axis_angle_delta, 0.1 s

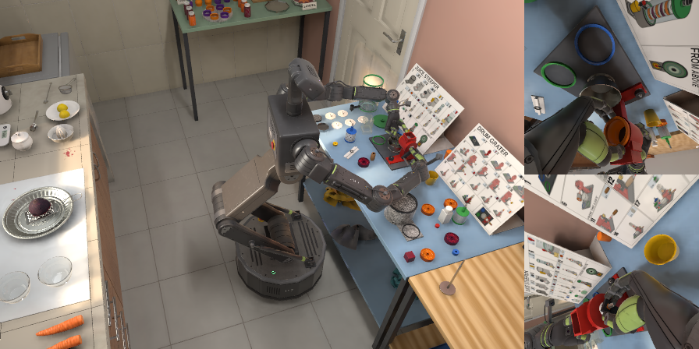R 628 -14 114, -6 100 0, 69 4 -73, 20, tips 13 29 124, 24 63 125, 6 64 126, -10 43 56, -22 42 51. L 615 86 116, 12 -99 -3, 26 1 97, 49, tips 15 -15 124, 24 -80 125, 6 -79 125, -10 -43 56, -22 -42 51. Base. Camera -359 -1422 1569, 12 68 -72, 99 -17 0

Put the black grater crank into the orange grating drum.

right position: 0.0 0.1 0.0; gripper: 2.6; thumb: 0.0 -0.4 0.0; index: -0.1 0.4 0.0; middle: 0.0 0.4 0.0; ring: 0.0 -0.1 0.0; little: 0.1 -0.1 0.1
left position: 0.0 -0.1 0.0; gripper: 3.5; thumb: 0.3 -3.6 -1.0; index: -0.2 2.0 -0.4; middle: -0.1 1.8 -0.5; ring: 0.0 0.0 0.0; little: 0.1 0.0 0.0
base: 0.0 0.0 0.0
